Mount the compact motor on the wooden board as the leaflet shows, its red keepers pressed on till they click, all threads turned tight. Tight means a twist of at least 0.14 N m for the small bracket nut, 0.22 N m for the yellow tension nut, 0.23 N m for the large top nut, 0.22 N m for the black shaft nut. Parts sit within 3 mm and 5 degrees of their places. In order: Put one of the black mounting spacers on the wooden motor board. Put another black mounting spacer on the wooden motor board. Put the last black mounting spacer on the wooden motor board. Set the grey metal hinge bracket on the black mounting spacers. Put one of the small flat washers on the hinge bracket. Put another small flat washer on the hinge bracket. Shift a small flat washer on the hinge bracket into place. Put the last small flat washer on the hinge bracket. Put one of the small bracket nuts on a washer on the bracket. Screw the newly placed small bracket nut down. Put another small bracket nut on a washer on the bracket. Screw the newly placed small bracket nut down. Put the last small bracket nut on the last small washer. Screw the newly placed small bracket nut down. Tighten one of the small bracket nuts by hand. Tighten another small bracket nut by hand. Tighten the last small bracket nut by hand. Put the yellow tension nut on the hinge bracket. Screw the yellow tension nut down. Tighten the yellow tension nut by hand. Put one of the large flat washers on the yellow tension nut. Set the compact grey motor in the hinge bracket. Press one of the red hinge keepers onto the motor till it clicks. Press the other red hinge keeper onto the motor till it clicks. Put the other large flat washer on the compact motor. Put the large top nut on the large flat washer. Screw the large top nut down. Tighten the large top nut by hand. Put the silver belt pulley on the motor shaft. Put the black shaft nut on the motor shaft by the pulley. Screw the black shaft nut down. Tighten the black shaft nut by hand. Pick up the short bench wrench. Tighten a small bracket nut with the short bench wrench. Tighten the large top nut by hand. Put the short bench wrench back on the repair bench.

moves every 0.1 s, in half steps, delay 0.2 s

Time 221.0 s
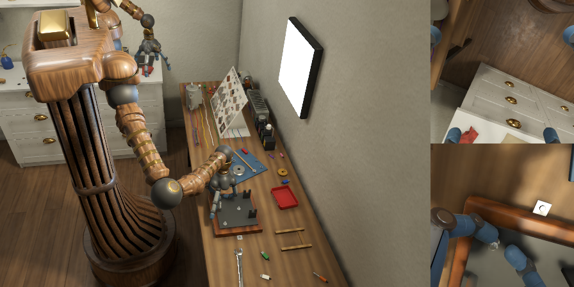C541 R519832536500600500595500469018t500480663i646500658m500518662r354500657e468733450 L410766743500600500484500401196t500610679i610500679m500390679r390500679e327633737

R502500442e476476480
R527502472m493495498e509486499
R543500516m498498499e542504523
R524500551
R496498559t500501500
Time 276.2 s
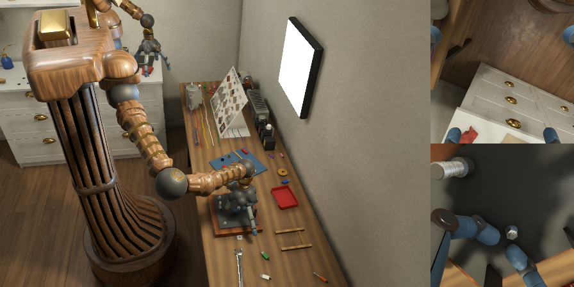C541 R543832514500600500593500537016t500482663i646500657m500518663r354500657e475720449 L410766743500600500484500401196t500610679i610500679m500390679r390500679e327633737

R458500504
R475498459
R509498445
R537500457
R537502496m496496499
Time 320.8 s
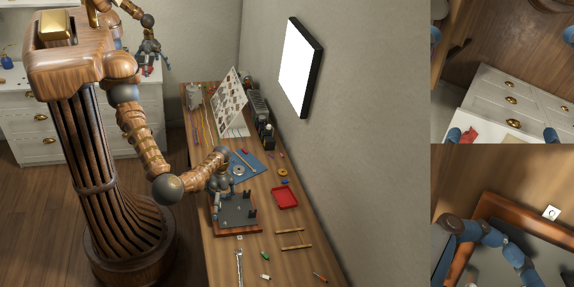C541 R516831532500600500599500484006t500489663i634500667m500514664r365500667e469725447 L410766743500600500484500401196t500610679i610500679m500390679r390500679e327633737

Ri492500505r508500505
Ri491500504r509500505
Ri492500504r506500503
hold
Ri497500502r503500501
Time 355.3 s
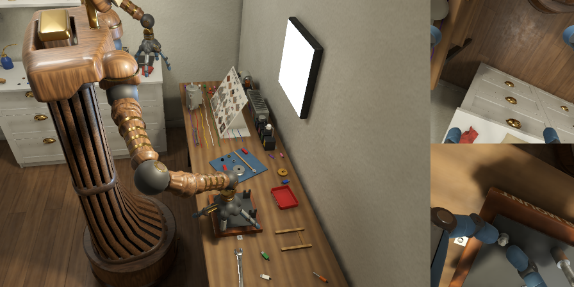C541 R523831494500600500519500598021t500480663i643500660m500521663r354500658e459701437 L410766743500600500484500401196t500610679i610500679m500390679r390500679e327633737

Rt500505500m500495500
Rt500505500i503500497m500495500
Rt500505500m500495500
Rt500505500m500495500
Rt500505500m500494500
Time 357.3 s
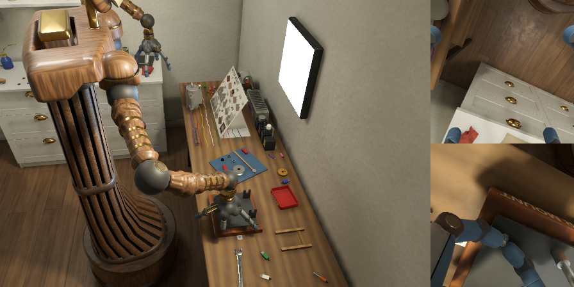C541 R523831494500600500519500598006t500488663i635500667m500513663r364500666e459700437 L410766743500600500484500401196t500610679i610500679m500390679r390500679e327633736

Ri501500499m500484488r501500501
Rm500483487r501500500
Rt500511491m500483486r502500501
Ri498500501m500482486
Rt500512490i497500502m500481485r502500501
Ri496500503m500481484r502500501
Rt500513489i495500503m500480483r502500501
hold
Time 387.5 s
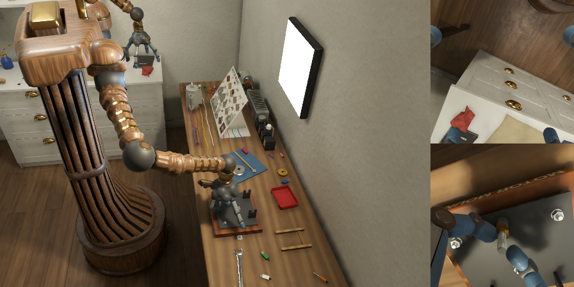C541 R518826514499600500581501559024t500476665i646500657m500520663r357500660e442704465 L391766769500600500484500401196t500610679i610500679m500390679r390500679e307633762

R487498452e474486488
R528498450
R552500466m496498499
R541502506m495495498
R514502546m498498499
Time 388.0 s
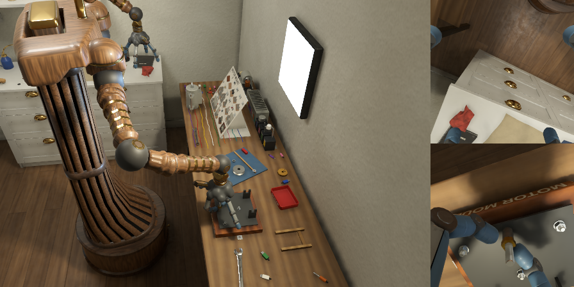C541 R517825510500600500580500560023t500480663i646500657m503523665r357500660e439703464 L389766770500600499485499401196t500610679i610500679m500390679r390500679e306633762

R497498542
R494496525m499500500
Rt500504498
Rt500505497
Rt500507497
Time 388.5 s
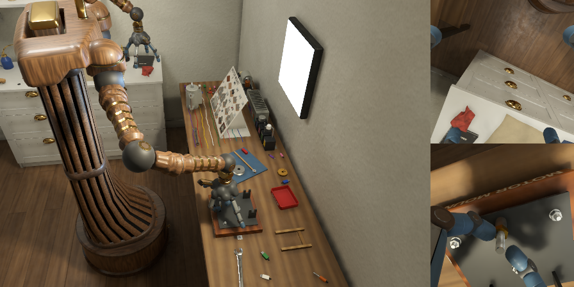C541 R520826513499600499580501559025t500475665i646500657m500520663r357500660e444704466 L390766769500600500484500401196t500610679i610500679m500390679r390500679e307633762

Rt500508496
Rt500510495
R498498515t500511494
R472498524t500512493e493498497
R450500526t500513492e477492488
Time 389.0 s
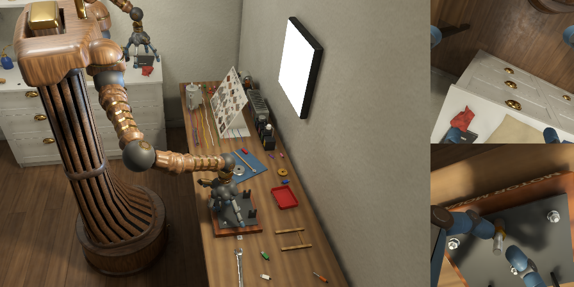C541 R520826514499600499580501559026t500474666i646500657m500520663r357500660e444704466 L390766769500600500484500401196t500610679i610500679m500390679r390500679e307633763

R462498491t500512493e467490485
R488496449t500501499e471490487
R524498448t500495503e500500500
R550500467t500493504e525504511
R538502509m496495497e535508516
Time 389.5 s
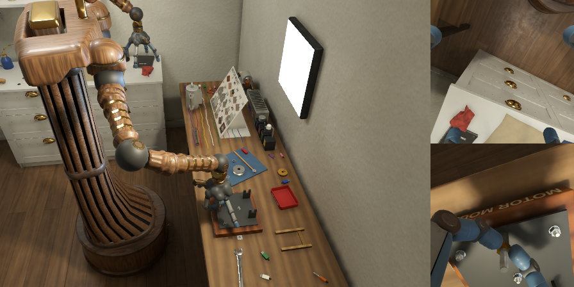C541 R516825511500600500580500560020t500485660i646500657m504524665r357500660e439703464 L389766770500600499485499401196t500610679i610500679m500390679r390500679e306633762

R510500550m499498499e533506515
R468498552e507500503
R441498538e478498490
R455496495t500504498e468496486
R487496452e471492487
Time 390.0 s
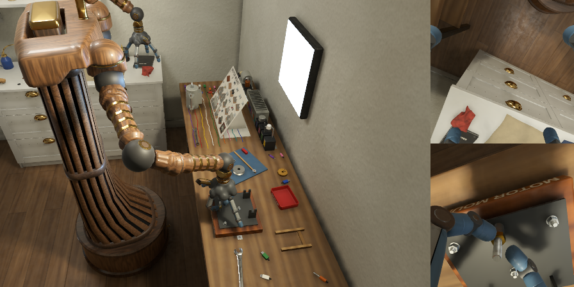C541 R515826516499600500580501559021t500479663i646500657m500520663r357500660e442703465 L390766769500600500484500401196t500610679i610500679m500390679r390500679e307633762

R527500448
R552502466m496498499
R541502506m491496498
R508502549
R469498549e507498503
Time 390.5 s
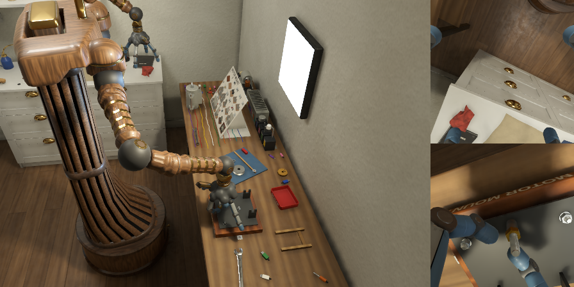C541 R521826510499600500580501559021t500480663i646500657m500521663r357500660e443704465 L390766769500600500485500401196t500610679i610500679m500390679r390500679e307633762

R441498538e480494491
R456498496m501500500e471494487
R488496453e471492487
R527498448e500498500
R552502466e525502511
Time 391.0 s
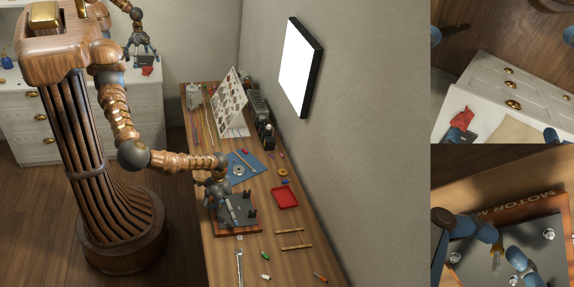C541 R513825513500600500580500560023t500480663i646500657m505523664r357500660e439702464 L389766770500600499485500401196t500610679i610500679m500390679r390500679e306633762

R546500503m487497499
R514500543m490499499
R471500548m498500500
R439498539
R438498514
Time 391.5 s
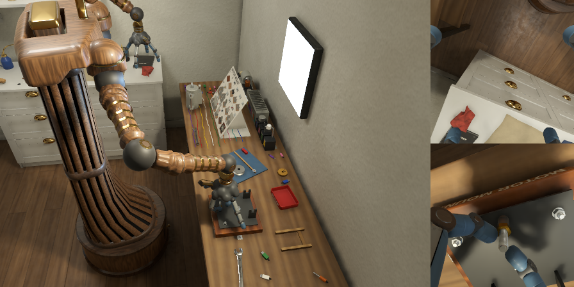C541 R521826512500600498580501559021t500479663i646500657m499520663r357500660e443703465 L391766768500600500484500401196t500610679i610500679m500390679r390500679e307633762

R479492461m501500500e478490490
R525496452
R554502465
R547504504m491495497
R512504547m497498499
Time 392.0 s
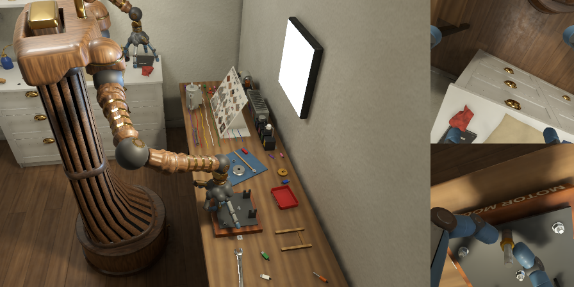C541 R517825510500600500580500560023t500480663i646500657m505523664r357500660e440702464 L388767770500600499485499401196t500610679i610500679m500390679r390500679e306633762

R469498549m499499500e503496501
R441496541t500499500m500503501e483492492
R452498529t500499499
R497492488
R516496476m500501500
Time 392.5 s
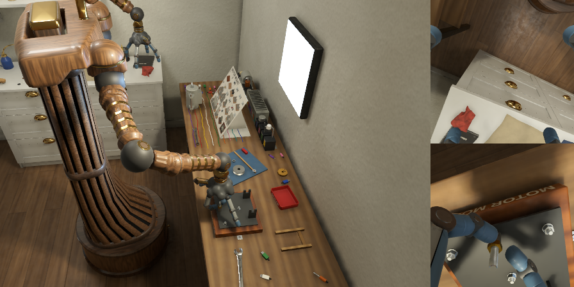C541 R514826516500600500580500560024t500478663i646500657m500522663r357500660e442702465 L390766769500600500484500401196t500610679i610500679m500390679r390500679e306633762

R515500479
hold
R500500496
hold
R496496500
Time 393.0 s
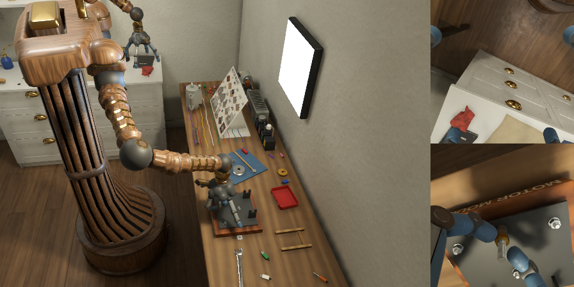C541 R517825513499600500580501559026t500477663i646500657m500523663r357500660e442702465 L390766769500600500485500401196t500610679i610500679m500390679r390500679e307633762

hold
hold
R500498500500494500500t500501500
R498496501500490500500
R497496499502488499500
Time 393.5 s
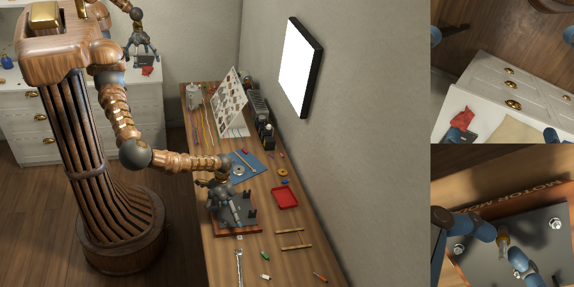C541 R517825513499600500580501560026t500477663i646500657m500523663r357500660e442702465 L390766769500600500485500401196t500610679i610500679m500390679r390500679e307633762

R497496499501488497500
hold
R498498501500498500500
hold
Rt500505500m500495500r497500497
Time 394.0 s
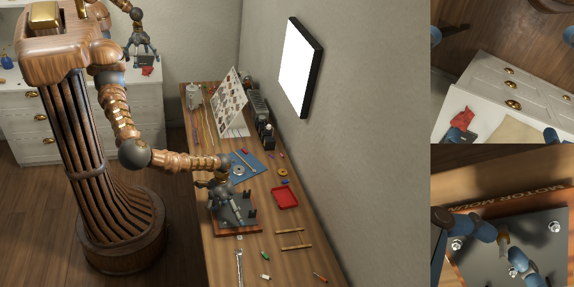C541 R517825513500600500575500567025t500478663i646500657m500523663r357500660e441701464 L390766769500600500485500401196t500610679i610500679m500390679r390500679e307633762

hold
Rt500505500m500494500
Rt500505500m500494499r497500497
Rt500505500m500494499
Rt500505500m500494500
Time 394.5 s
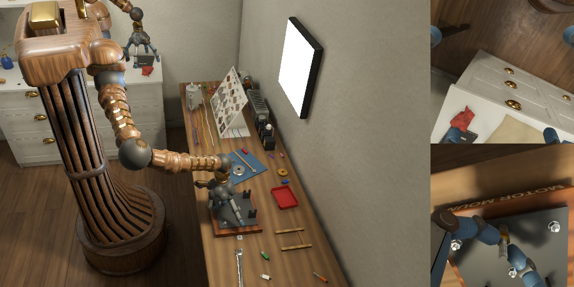C541 R517825513500600500574500567012t500484663i646500657m500516663r358500661e441701464 L390766769500600500485500401196t500610679i610500679m500390679r390500679e307633762

Rt500504496i499500501m500493495
Rt500514487i496500504m500478481r499500499
Rt500523477i493500506m500467465r503500502
Rt500526475i492500506m500464460r506500505
Rt500527474i492500506m500463459r506500505
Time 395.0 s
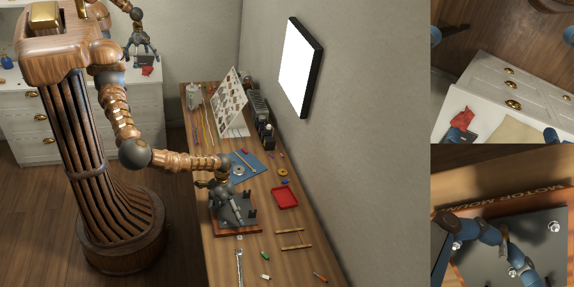C541 R517825513500600500574500567010t500485663i642500661m500515664r361500664e441701464 L390766769500600500485500401196t500610679i610500679m500390679r390500679e307633762

Ri492500506r505500503
Ri492500505r504500503
Ri492500505r504500503
Ri492500505r505500503
Ri492500505r502500501
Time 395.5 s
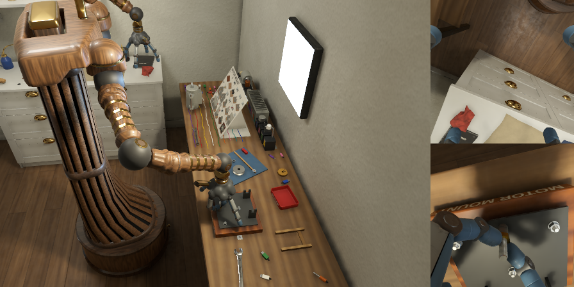C541 R517824513500600500574500567009t500486664i629500670m500515664r369500670e441701464 L390766769500600500485500401196t500610679i610500679m500390679r390500679e307633762

Ri491500505
Ri492500504r502500501
hold
Ri496500502r504500502
Rr504500502
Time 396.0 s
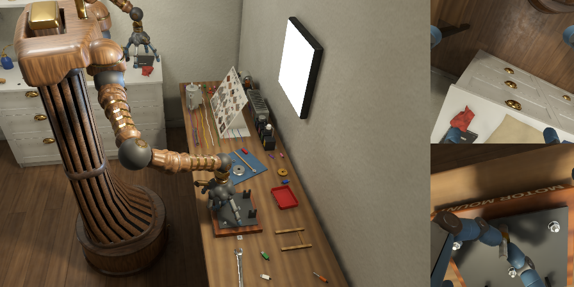C541 R517824513500600500574500567009t500486664i618500676m500515664r374500673e441701464 L390766769500600500485500401196t500610679i610500679m500390679r390500679e307633762

R498500501500506500500
R498500501500514500500r504500502
R498500501500520500500e500500500
R498500501500522500500
R498500501500524500500r503500501
R498500501500524500500
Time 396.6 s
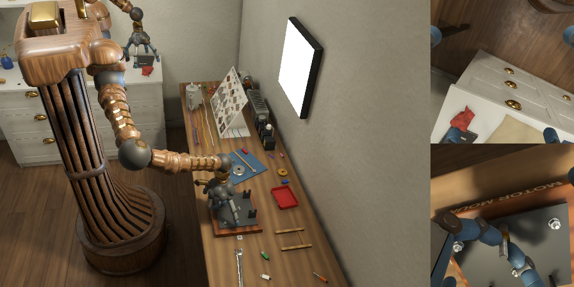C541 R517824513500600500579500561010t500486664i616500677m500515664r379500675e441701464 L390766769500600500485500401196t500610679i610500679m500390679r390500679e307633762

R497500502500524500500
R497500502500524500500m497462458r503500501
R497500502502524499500
R498502504502524499500
R496502505500524500500
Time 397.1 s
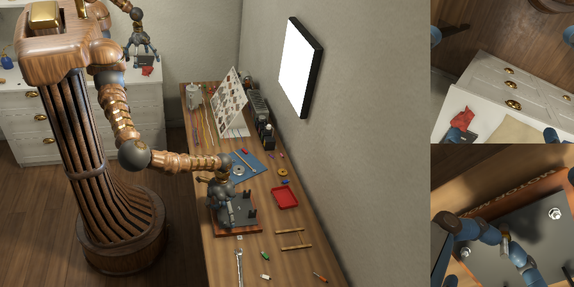C541 R517824512500600500591500542011t500485665i616500677m504516665r384500677e440703464 L390766769500600500485500401196t500610679i610500679m500390679r390500679e307633762

R496502505500522500500e503500501
R497502507500522500500m492461457
R497502507500524500500
R497502507502524499500
R498502508502524499500t501528472m489461456
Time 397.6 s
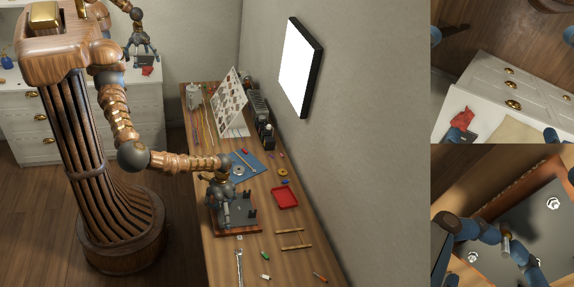C541 R517824512500600499597500523011t500485665i616500677m507516665r385500677e440704464 L390766769500600500484500401196t500610679i610500679m500390679r390500679e307633762

R498502508500524500500
R498502508500522500500
R497502511502522499500t501528472m487461456
R497502511502524499500t502528472
R500502512502518499500t502527472m487461456
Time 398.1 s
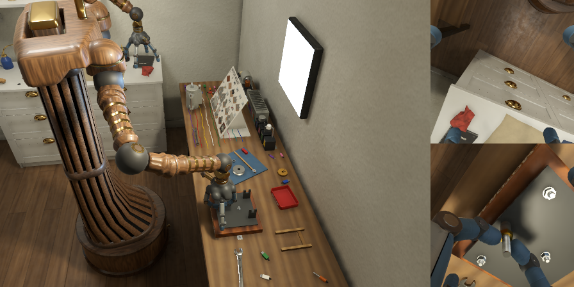C541 R517824511500600499600500505011t500485665i616500677m508516665r385500677e439705464 L390766769500600500484500401196t500610679i610500679m500390679r390500679e307633762

Rt502527472m487461456
R500502512502504499500t502527472m487462456
Rt502527472
Rt502527472
Rt501515487m496476480
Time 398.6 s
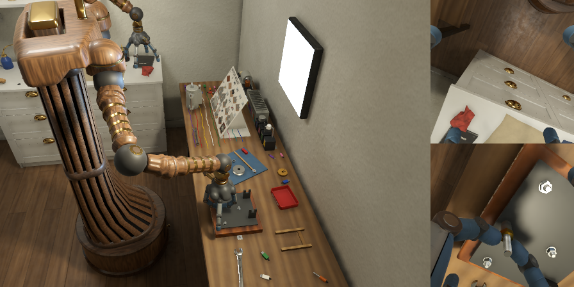C541 R517824511500600500600500493011t500485664i616500677m505516665r385500677e437707464 L390766769500600500484500401196t500610679i610500679m500390679r390500679e307633762

R500500516t500499501m508502502
Rt500495503i502500499m508514510r498500499
Rt500494502i509500496m506516509r491500496
R502498511t500495500m506511504
Rt500493499i514500492m503512502r486500492
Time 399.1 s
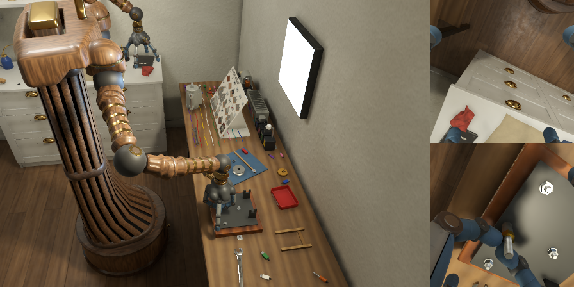C541 R517825511500600500600500493004t500485664i616500677m497509660r384500677e437707464 L390766769500600500485500401196t500610679i610500679m500390679r390500679e307633762

Rt500495499i514500491m500508501r484500490
R496498498500500500500t500498499i514500490m498503499r484500489
Ri513500490r487500490
Ri510500492r492500493
Rr495500496
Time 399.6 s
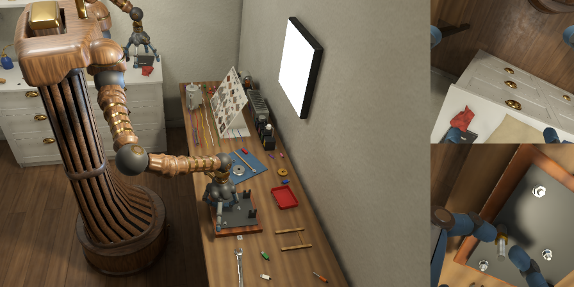C541 R517825513500600500600500493026t500477663i637500665m501523663r362500664e438707464 L390766769500600500485500401196t500610679i610500679m500390679r390500679e306633762

Ri503500497r497500498
Ri502500498r498500499
hold
hold
R498482501500502500500t500499500m499501500
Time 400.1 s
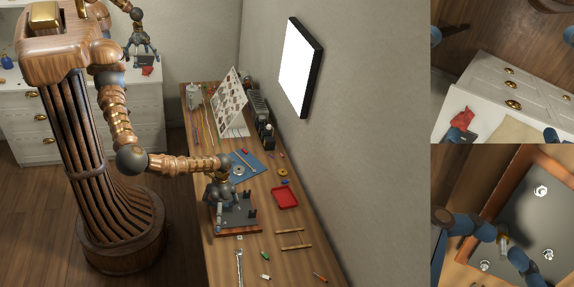C541 R517825513500600500600500493026t500478663i645500658m501523663r354500657e438707464 L390766769500600500485500401196t500610679i610500679m500390679r390500679e307633762

R498462501500504500500e501474497
R499438503500506500500m500501500e500460496
R501426509500510500500e500454496
R504438542500514500500
R511460575500514500500
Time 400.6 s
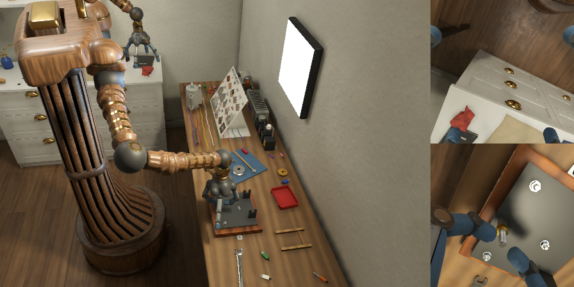C541 R517815513500600500599500489027t500477663i646500657m500524663r355500659e437700463 L390766769500600500485500401196t500610679i610500679m500390679r390500679e307633762

R516486596500514500500
R517506602501512502500e570520535
R518516603501512502500e573526540
R517516602500512500500e575528546
R516512603500512500500e571528548
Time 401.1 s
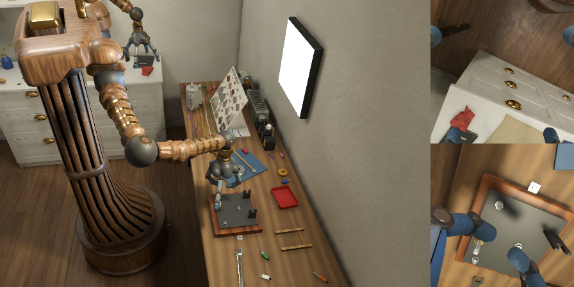C541 R521809533500600500597500477028t500477663i646500657m500524663r355500659e448701468 L390766769500600500485500401196t500610679i610500679m500390679r390500679e307633763

R514512604502512499500e570530554
R516514603501512497500
R516518600500512500500
R514536589500512500500
R511556573502514499500e543550556
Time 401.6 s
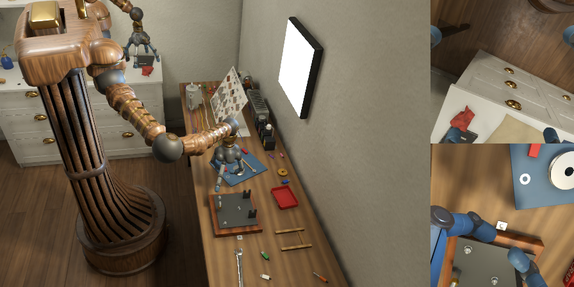C541 R526813561500600500594500465028t500477663i646500657m500524663r355500659e468709482 L390766769500600500485500401196t500610679i610500679m500390679r390500679e307633762

R504570542502512499500e524548539
R500574512501510497500e505550523
R499560498501508497500e496542512
R498540497e498526508
R498518497
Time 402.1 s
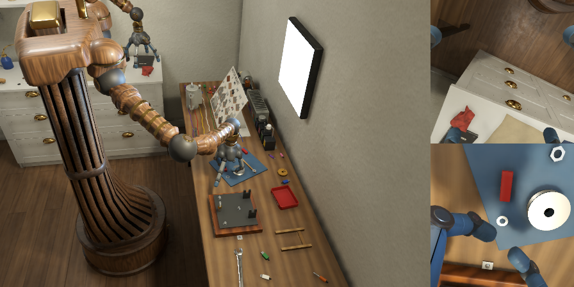C541 R529830577499600499589500453028t500477663i646500657m500524663r355500659e477723495 L390766770500600500484500401196t500610679i610500679m500390679r390500679e306633762

hold
hold
hold
hold
hold
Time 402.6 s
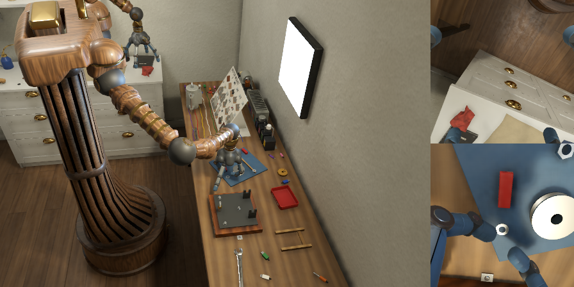C541 R528834577500600500588500453028t500477663i646500657m500524663r355500659e477725495 L390766769500600500485500401196t500610679i610500679m500390679r390500679e306633762

hold
hold
R499500498500502500500
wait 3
R497510499503500498500
R497520499
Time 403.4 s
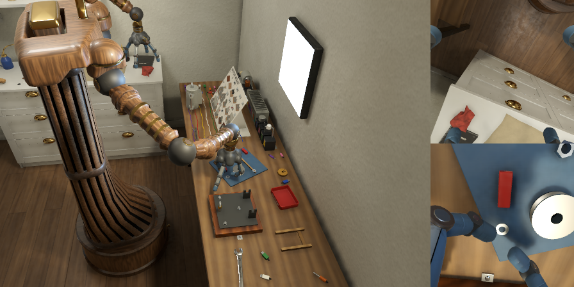C541 R529834577500600500588500452028t500477663i646500657m500524663r355500659e477725495 L390766769500600500485500401196t500610679i610500679m500390679r390500679e306633762

R496524498503498498500
R498522497503498498500
R497520499r498500498
R497520499r499500499
R498516497t500505500m500495500r502500502
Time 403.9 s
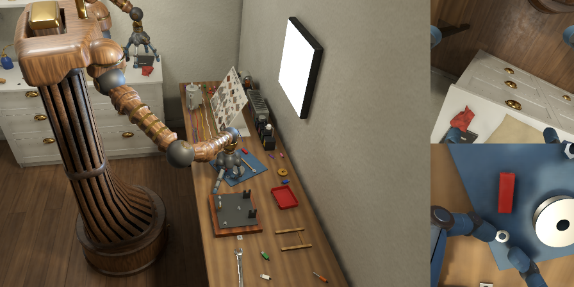C541 R528839577501600501588500453028t500477663i646500657m500524663r352500656e475728495 L390766769500600500485500401196t500610679i610500679m500390679r390500679e306633762

hold
Rt500505500m500495500
Rt500506500m500495500
Rt500505500m500495500
Rt500506500m500495500
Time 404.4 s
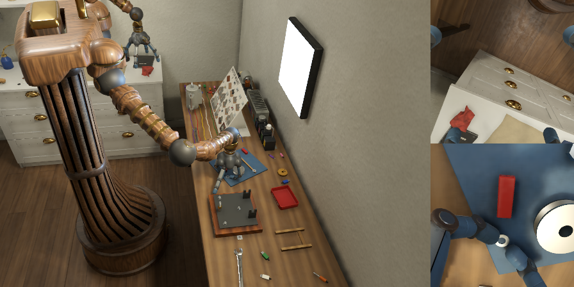C541 R528841577499600499588500453015t500483663i646500657m500518663r351500654e477729498 L390767770500600499485499401196t500610679i610500679m500390679r390500679e306633762

Rt500506500m500494500
Rt500502498i499500501m500497498r504500504
Rt500503497i494500505m500495496r508500507
Rt500503497i492500506m500495496r511500509
Rt500503499i492500506r509500508
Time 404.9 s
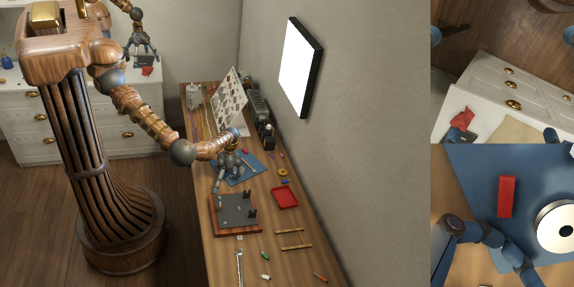C541 R528841577499600498588500453001t500490662i644500659m500511661r351500654e477729498 L390767770500600499485499401196t500610679i610500679m500390679r390500679e306633762

Ri492500506m500497499r507500507
Ri493500505
Ri492500505
Ri492500505r508500508
Rt500500499i496500503m500500499r508500507
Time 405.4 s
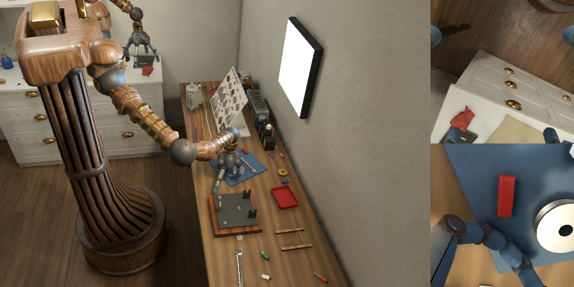C541 R528840577500600499588500453000t500492661i635500666m500509660r351500654e477729497 L390767770500600499485499401196t500610679i610500679m500390679r390500679e306633762

Rt500494501i503500499m500506501r506500506
Rt500487501i506500496m500513502r503500503
Rt500486502m500514503r504500504
Ri506500495m500510502r503500503
Ri508500494
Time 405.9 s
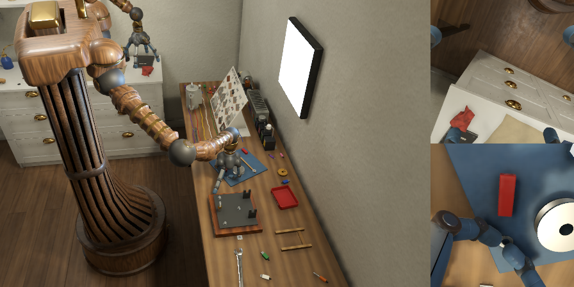C541 R528840577499600498588500453019t500480662i639500663m500519662r351500655e477729497 L390767770500600499485499401196t500610679i610500679m500390679r390500679e306633762

Rt500499500r504500503
hold
R495500496
R496486498r506500505e483494480
R499474498r506500505e485488479
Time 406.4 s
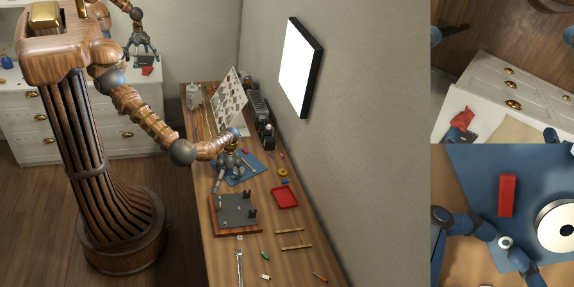C541 R528840577499600498588500453028t500476663i646500657m500524663r352500656e477729497 L390766770500600499485499401196t500610679i610500679m500390679r390500679e306633762

R499464498r506500504e488484479
R497460499r498500498e492484484
R499464498r494500495e499482491
R498476501
R500488500
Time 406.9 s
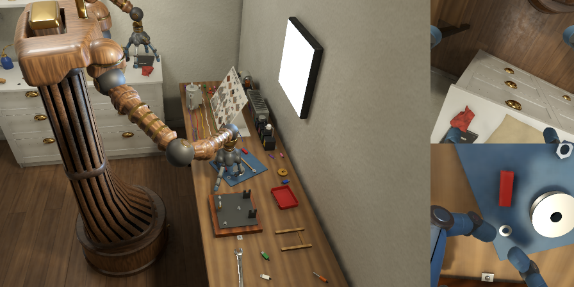C541 R528832577501600502588500453028t500476663i646500657m500524663r364500666e475724493 L390766769500600500484500401196t500610679i610500679m500390679r390500679e306633762

Rr494500495
hold
Rr495500496
R499504498r496500496
R501510497498502501500r497500497
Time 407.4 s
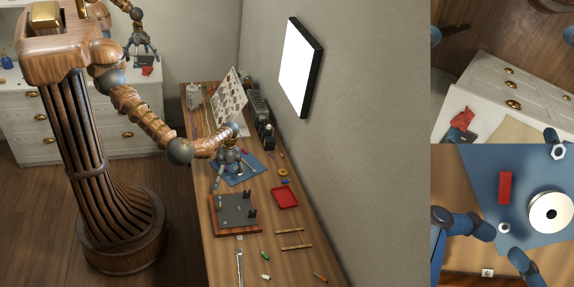C541 R528830577501600503588500453028t500476663i646500657m500524663r358500661e475723493 L390766769500600500485500401196t500610679i610500679m500390679r390500679e306633762

R504516495497502502500
R505518497497500502500
R503512498498500501500
hold
hold
